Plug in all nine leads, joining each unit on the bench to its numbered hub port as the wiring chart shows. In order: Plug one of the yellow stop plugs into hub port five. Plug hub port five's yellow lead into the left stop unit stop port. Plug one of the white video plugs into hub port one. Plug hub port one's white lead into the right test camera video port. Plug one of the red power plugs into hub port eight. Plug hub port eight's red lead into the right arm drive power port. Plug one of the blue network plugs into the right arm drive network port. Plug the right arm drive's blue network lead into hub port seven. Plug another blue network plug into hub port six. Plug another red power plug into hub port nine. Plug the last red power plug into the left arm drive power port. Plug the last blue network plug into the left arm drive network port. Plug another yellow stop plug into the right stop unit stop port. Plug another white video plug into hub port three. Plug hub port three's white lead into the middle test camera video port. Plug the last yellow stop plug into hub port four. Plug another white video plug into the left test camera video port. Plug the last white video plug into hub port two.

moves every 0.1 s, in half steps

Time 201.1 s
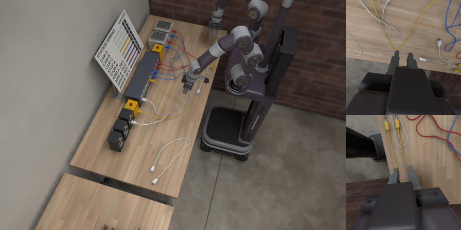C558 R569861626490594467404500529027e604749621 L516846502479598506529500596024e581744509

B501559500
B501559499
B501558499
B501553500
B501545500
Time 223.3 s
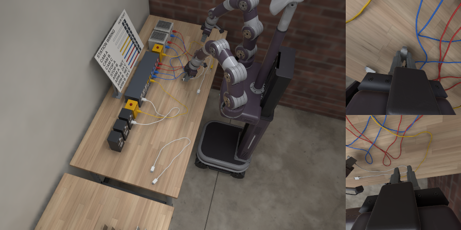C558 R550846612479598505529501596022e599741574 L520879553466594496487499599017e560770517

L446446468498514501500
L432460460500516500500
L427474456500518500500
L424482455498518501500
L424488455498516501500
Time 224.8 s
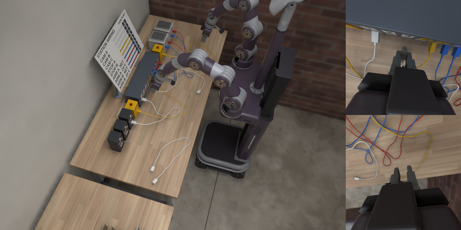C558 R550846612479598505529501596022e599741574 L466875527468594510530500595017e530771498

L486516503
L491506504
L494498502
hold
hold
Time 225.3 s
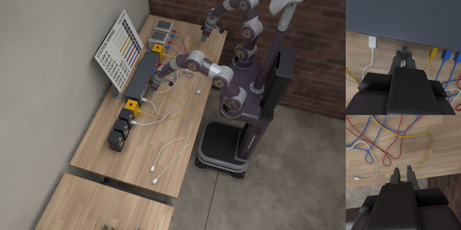C558 R550846612479598505529501596022e599741574 L464877528467594511531500595017e528774499

hold
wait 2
L497500499
L492500501
L490498502
L490498502
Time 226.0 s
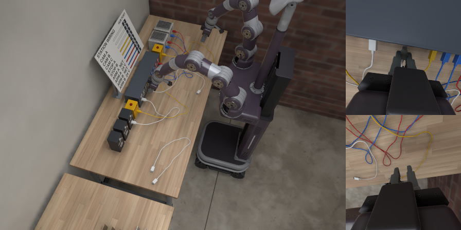C558 R550846612479598505529501596022e599741574 L462877528467594511531500595017e527775499

L492500501
L492498501
L490496502
L488500503
L484500504501500504500
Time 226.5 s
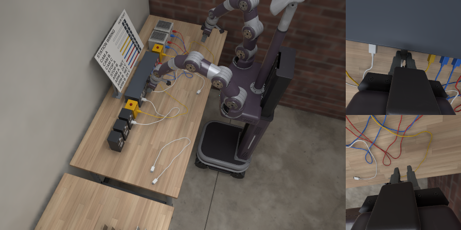C558 R550846612479598505529501596022e599741574 L460877529468594510531500595017e526776499

L483500505
L478500504
L476500505
L497500499500500500500
L497502499501500504500
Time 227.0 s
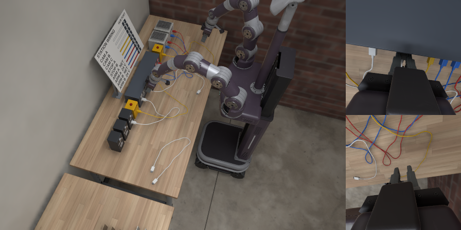C558 R550846612479598505529501596022e599741574 L459877529468594511531500595017e525777499

hold
hold
hold
hold
L502500499501500504500
L506500498
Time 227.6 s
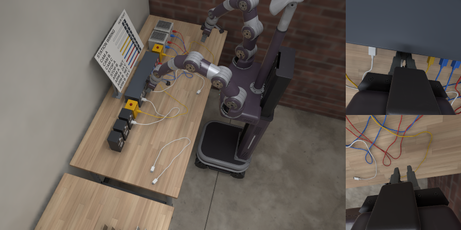C558 R550847612479598505529501596022e598741574 L459877529466593512531500595017e526776499

L507500497
hold
hold
L504496499500500500500
hold
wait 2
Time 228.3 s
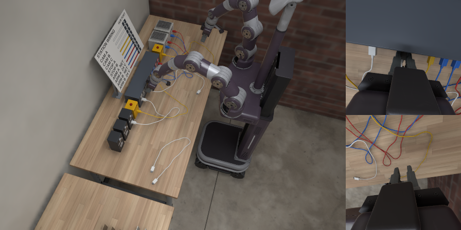C558 R550846612479598505529501596022e599741574 L459877529465593512531499595017e526776499

L504498499500500500510
L504498499500500500509
hold
hold
hold
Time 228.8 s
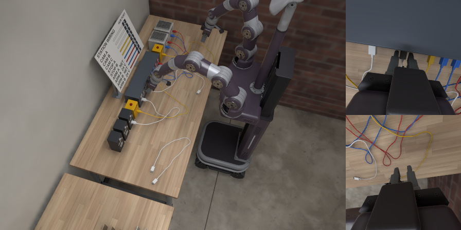C558 R550846612479598505529501596022e599741574 L459877529465593512531500595026e526776499

hold
hold
L507486495
L515474494500498500500
L529466497499492498500
L542464498499486498503
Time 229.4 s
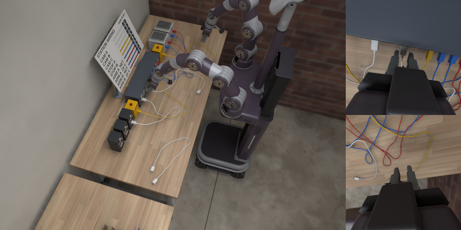C558 R550846612479598505529501596022e599741574 L463872528465593511528500596026e529772499

L560468500500478500500
L577476504500470500500
L586486505499468498500
L587494507499468498500
L587500507499466498500
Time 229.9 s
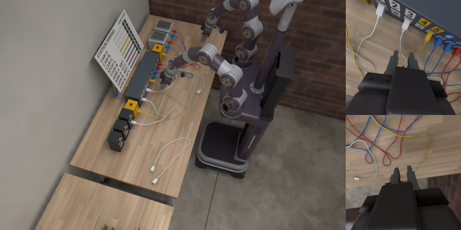C558 R550846612479598505529501596022e599741574 L483867530464593501502500600029e544763500

L588502506499466498500
L588502506499468498500
L590502505501468497500
L589502508501468497500
L591502507501466497500
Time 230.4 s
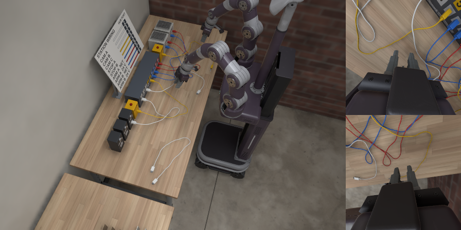C558 R550846612479598505529501596022e598741574 L507867532466594490471500596029e557761503

L591502507501466497500
L590504505499468498500
L588508506501468497500
L587512508501468497500
L587524507501466497500
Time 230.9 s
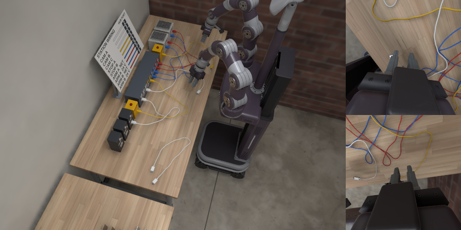C558 R550846612479598505529501596022e598741574 L532869534471594480443500582029e567760506

L577538504501466497500
L555546502501468497500
L530548501501468497500
L514538499501474497500
L505526496501482497500
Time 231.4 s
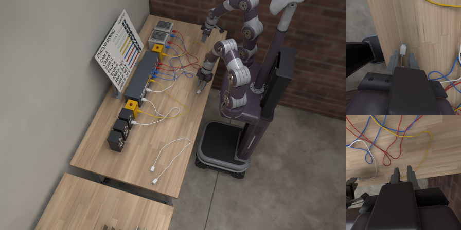C558 R550847612479598505529501596022e599741574 L544880534479594473421500562029e569768514

L503512497502490499500
L501502497
hold
hold
L501500497
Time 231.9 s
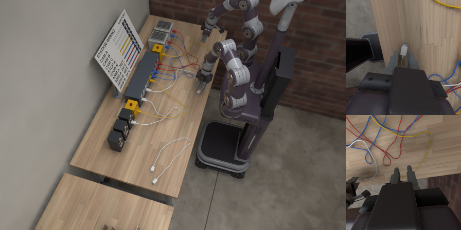C558 R550846612479598505529501596022e599741574 L544882534480594472419500558029e568769515

L499502496
L497504493
L496506491
L496506491
L496506491
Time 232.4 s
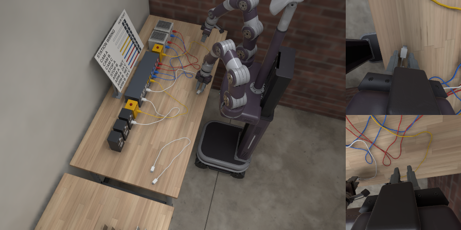C558 R550846612479598505529501596022e599741574 L543884533480594472419500558029e567769515

L498508494
L499510498
L499510498
L499510498
L500510500
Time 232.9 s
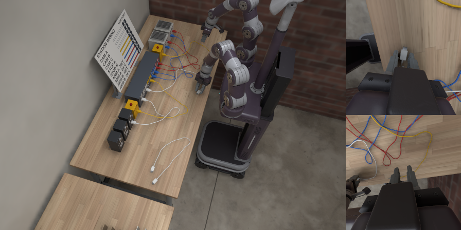C558 R550847612479598505529501596022e599741574 L543887532480594472419500558029e567772516

L502510499
L501510497
L501498497
hold
hold
hold
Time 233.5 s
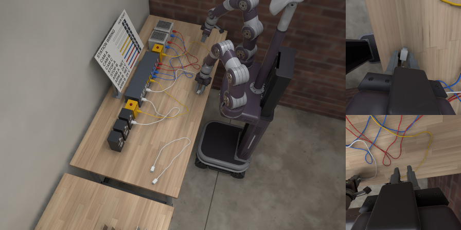C558 R550846612479598505529501596022e599741574 L543888532480594472419500558029e566772517

hold
hold
hold
hold
L499498498500500500471
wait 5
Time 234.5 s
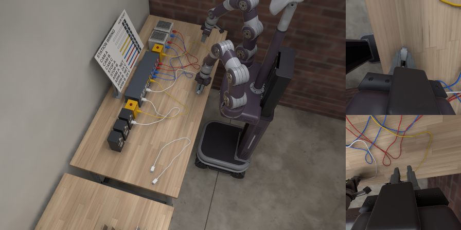C558 R550846612479598505529501596022e599741574 L543887532480594472419500558017e566772517

L501486497
L501472497
L495456493500504500500
L486444486500510500500
L469444469499516498500
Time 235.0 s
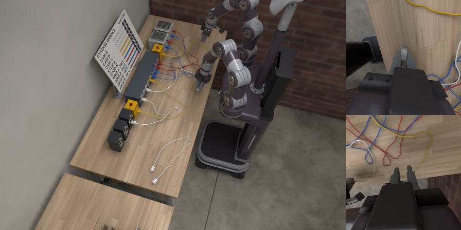C558 R550847612479598505529501596022e598741574 L540877531479594474422500563017e568766511

L451450453499522498500
L438464443500522500500
L434478438499522503500
L432488437498522501500
L432494437498524501500
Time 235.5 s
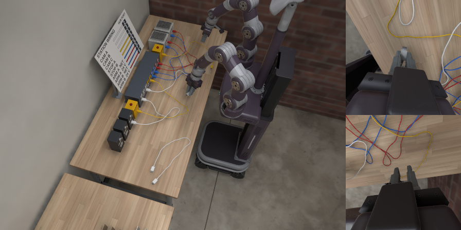C558 R550846612479598505529501596022e599741574 L525870517476595479436500577017e563758497

L432496437499524503500
L432494437499522503500
L432494437498522501500
L432496437498524501500
L432496437499524503500
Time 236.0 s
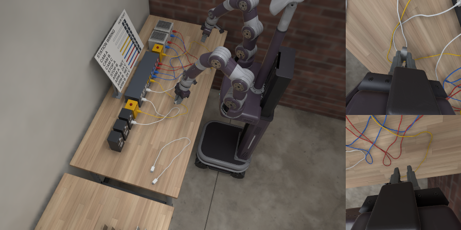C558 R550846612479598505529501596022e599741574 L506869500473595486455500589017e556757488

L432494437498524501500
L432494437498522501500
L432496437498522501500
L432496437498524501500
L432494437500524500500
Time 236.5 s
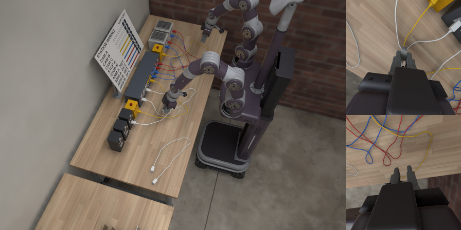C558 R550846612479598505529501596022e599741574 L485868481470595493478500598017e543756479

L434494436500522500500
L432494437500522500500
L433494439498522501500
L432494437499524503500
L434496436501524502500
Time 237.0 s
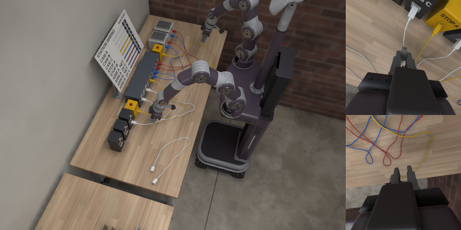C558 R550846612479598505529501596022e599741574 L466867464470595500500500600017e531760468

L434496438500522500500
L435498440498522501500
L433500440498524501500
L435506444500524500500
L442514452501522502500
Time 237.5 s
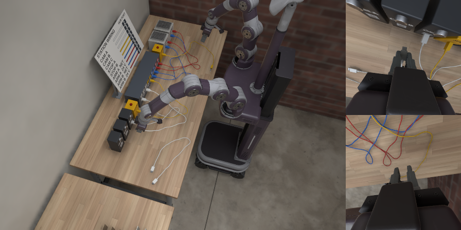C558 R550846612479598505529501596022e599741574 L447868448472596507523499597017e521772458

L455526468499516503500
L468534485498512501500
L478534498
L483526505
L485514506
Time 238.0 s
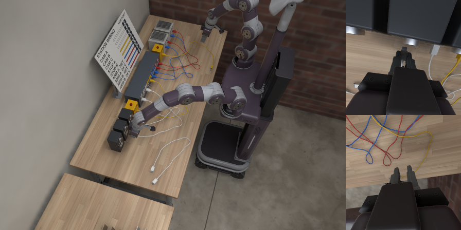C558 R550846612479598505529501596022e599741574 L439877446473596509530500595017e514784454

L489504504
hold
L501500502501500502500
hold
hold
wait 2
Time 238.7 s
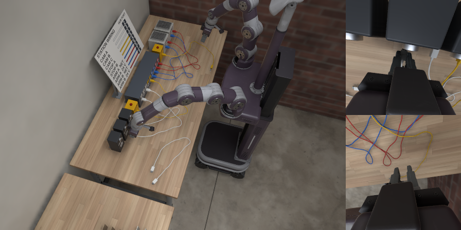C558 R550846612479598505529501596022e599741574 L438877446472596509530500595017e513786454

L503496503
hold
hold
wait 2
L499498503
L495500504
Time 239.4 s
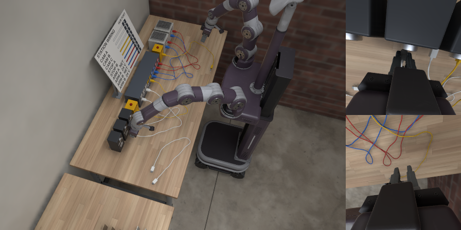C558 R550846612479598505529501596022e599741574 L438877447472596509530500595017e513786455

L491500506
L491498504
L491498504
L491496504
L491496504
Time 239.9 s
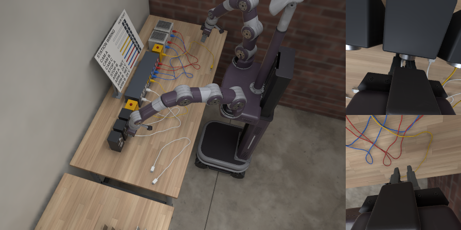C558 R550846612479598505529501596022e599741574 L435877448472596509530500595017e511789455

L491496504
L487496505500500504500
L481498506
L477498507
L473498508
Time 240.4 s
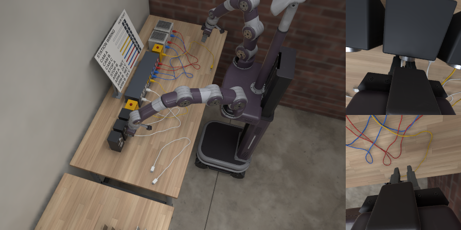C558 R551846612479598505529501596022e598741574 L435877448474596508530500595017e510791455

L496502501500500500500
hold
hold
hold
hold
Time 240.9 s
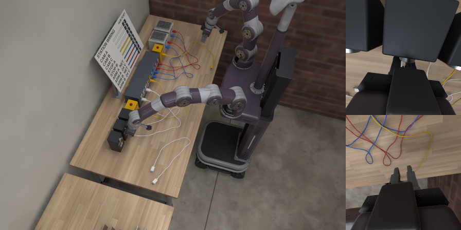C558 R550846612479598505529501596022e598741574 L435878448475597508530500595017e510791455

hold
L501500502
L504500500
L506498500
hold
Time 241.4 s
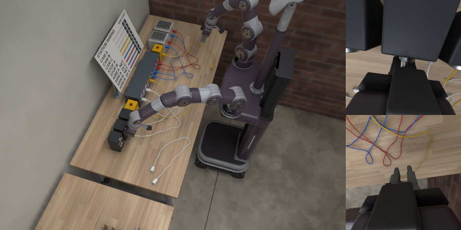C558 R550847612479598505529501596022e599741574 L435878448474596508530500595017e511790455

L504496500
hold
hold
hold
hold
L504498499
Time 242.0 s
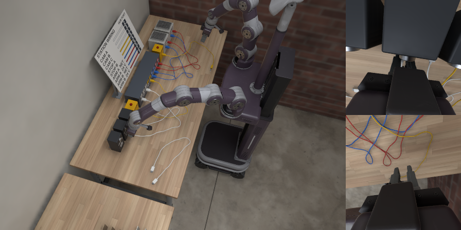C558 R550846612479598505529501596022e599741574 L435878448474596509530500595017e511790455

hold
hold
hold
L504494500
L506490500501500502500
L506488500501500504500
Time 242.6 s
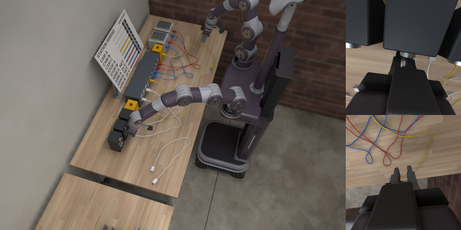C558 R550846612479598505529501596022e599741574 L436877447473596509530500595017e511788455

L500490500
L494496502501500502500
L491498504
L491498504
L491496504
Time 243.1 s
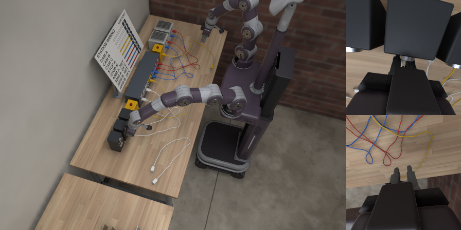C558 R550846612479598505529501596022e599741574 L434877448473596509530499595017e511789455

L489496504
L485496506500500504500
L483496505
L481496506500500506500
L477496507
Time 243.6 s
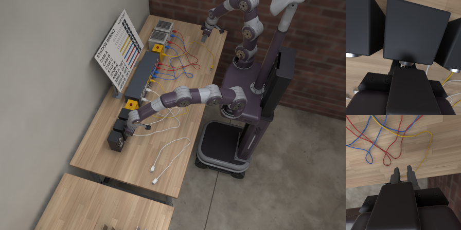C558 R550846612479598505529501596022e599741574 L433877448473596509530499595017e510792455

L479494506
L475494508
L498500501500500500500
hold
hold
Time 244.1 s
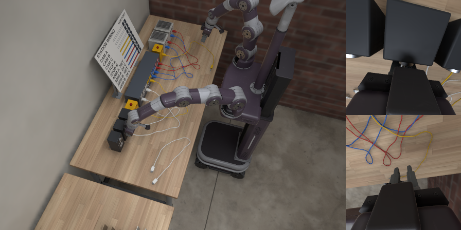C558 R550846612479598505529501596022e599741574 L433877448474596509531499595017e510792456

hold
hold
hold
L501502502
L506502500
